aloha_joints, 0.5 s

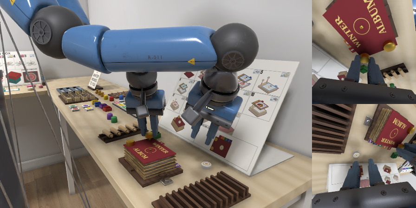R joints 12 36 55 28 -103 -73, 605 -227 113, -11 49 -86, -88 35 32, 24. L joints -47 36 52 -16 -101 127, 473 -116 78, 5 34 -94, -99 14 0, 21. Torso joints 794. Base. Camera 532 -716 317, -6 96 -26, 100 6 -2
[-0.817, 0.624, 0.915, -0.276, -1.755, 2.223, 0.23, 0.216, 0.634, 0.954, 0.490, -1.803, -1.275, 0.25, 0.794, 0.000, 0.000, 0.000]

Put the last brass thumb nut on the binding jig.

[-0.818, 0.632, 0.878, -0.275, -1.729, 2.232, 0.14, 0.216, 0.635, 0.950, 0.490, -1.802, -1.276, 0.25, 0.794, 0.000, 0.000, 0.000]
